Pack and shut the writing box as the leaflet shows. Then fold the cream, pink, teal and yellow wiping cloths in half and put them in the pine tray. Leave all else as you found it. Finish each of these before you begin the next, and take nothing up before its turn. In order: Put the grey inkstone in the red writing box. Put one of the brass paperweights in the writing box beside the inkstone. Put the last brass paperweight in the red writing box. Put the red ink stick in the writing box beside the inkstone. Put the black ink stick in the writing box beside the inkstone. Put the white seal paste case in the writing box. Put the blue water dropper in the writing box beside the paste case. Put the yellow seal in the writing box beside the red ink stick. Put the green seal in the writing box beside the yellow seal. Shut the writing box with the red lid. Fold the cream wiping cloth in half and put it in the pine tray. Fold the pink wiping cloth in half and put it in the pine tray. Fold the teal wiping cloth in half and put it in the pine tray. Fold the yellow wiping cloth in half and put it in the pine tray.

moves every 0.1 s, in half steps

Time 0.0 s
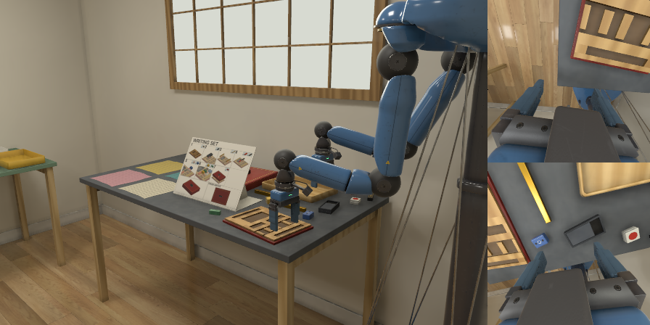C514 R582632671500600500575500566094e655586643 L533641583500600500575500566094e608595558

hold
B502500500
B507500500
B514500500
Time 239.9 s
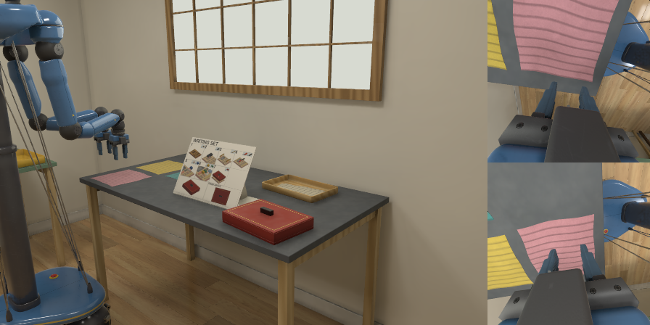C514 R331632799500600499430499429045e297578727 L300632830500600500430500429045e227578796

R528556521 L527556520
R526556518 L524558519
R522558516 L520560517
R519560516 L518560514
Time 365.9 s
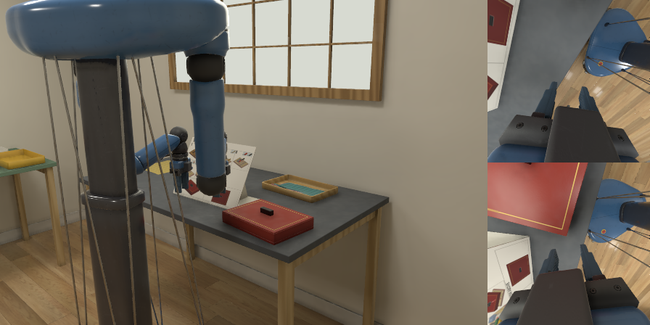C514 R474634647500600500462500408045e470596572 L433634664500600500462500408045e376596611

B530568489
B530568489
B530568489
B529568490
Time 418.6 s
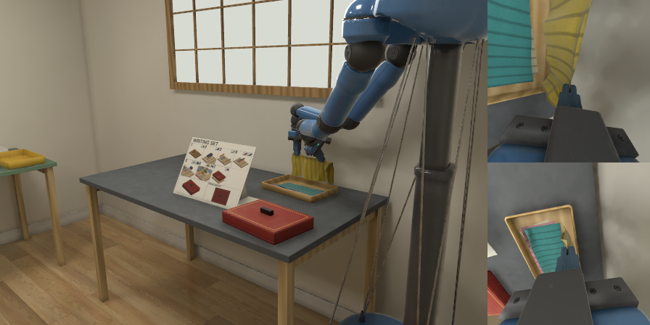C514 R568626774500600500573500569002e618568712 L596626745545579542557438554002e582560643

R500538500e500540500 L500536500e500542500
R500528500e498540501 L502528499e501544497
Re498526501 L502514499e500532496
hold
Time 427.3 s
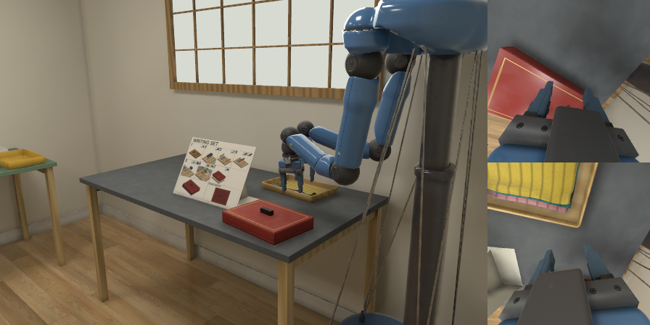C514 R567635694500600501590500456060e641596671 L548635655504600499590496456060e586595590

R516498452498524501500 L485498465502522508500
R512500465498516501500 L489498474503516505500
R507500479500510500500 L494498487501510502500
L497500495
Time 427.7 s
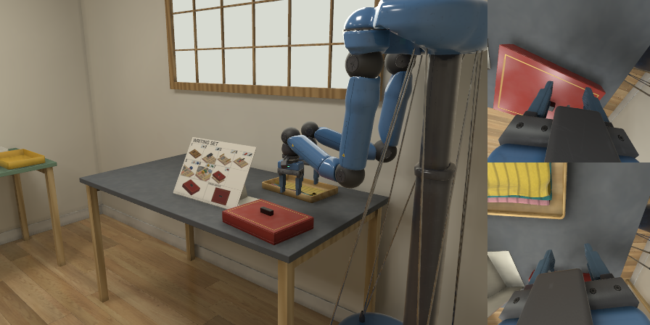C514 R570634686500600501583501444060e646596669 L546634649500600500583500444060e588596585

hold
hold
hold
L500498500
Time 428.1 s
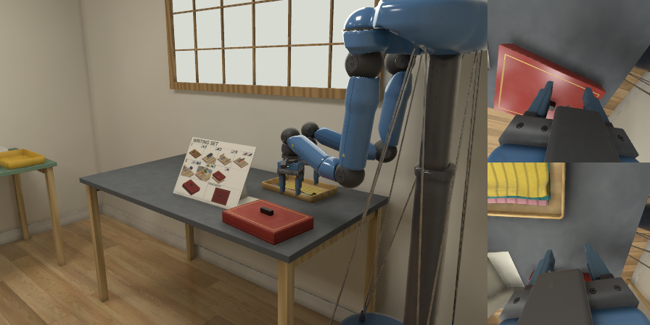C514 R570635686500600501583501444060e646596669 L545634649500600500583500444060e588596585

R500490500e498490501 L500490500e502490499
R500474500e498474501 L500474500e502474499
R500458500e498462501 L500460500e500462500
R502450499e498458501 L500450500e500458500
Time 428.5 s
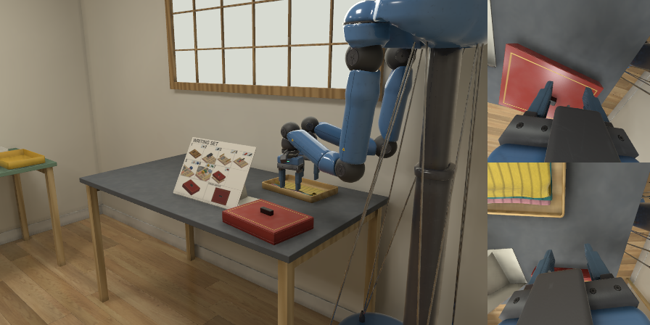C514 R570628686500600501583501444060e645591669 L545627649500600500583500444060e588591585

R502450499e496458502 L500448500e500458500
R500456500e498458501 L502454499e500458500
R500460500e498458501 L502462499e501460497
R500470500e502460499 L500472500e503460496
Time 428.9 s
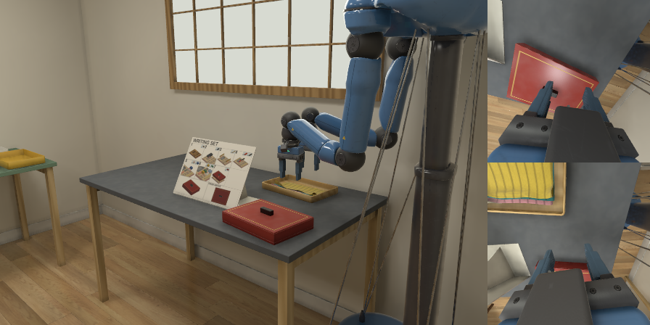C514 R570618686500600501583501444060e645582669 L545618649500600500583500444060e588582585

R500486500e502474499 L500486500e503474496
hold
hold
hold
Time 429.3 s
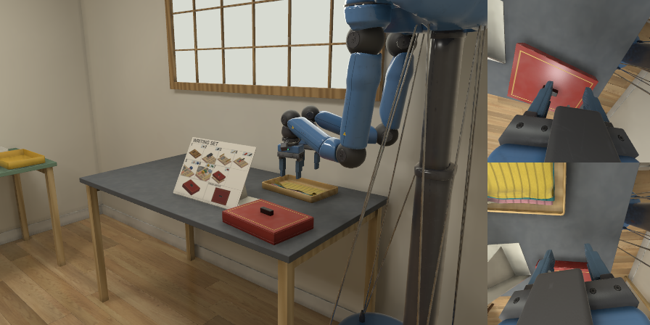C514 R570617686500600501583501444060e646579669 L546617649500600500583500444060e588579585

hold
hold
hold
hold
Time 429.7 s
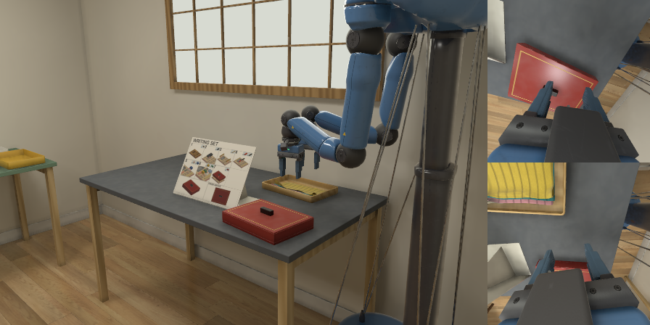C514 R570617686500600501583501444060e646579669 L545617649500600500583500444060e588579585

hold
hold
hold
hold
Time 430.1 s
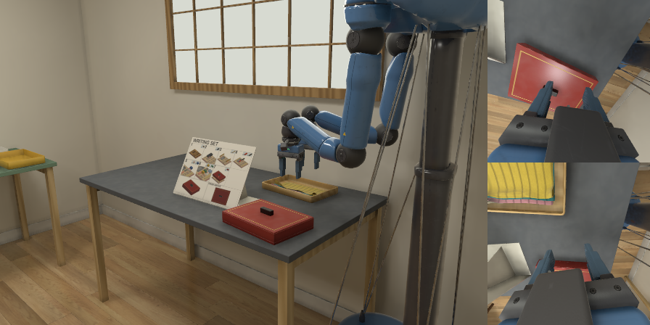C514 R570617686500600501583501444060e645579669 L545617649500600500583500444060e588579585

done
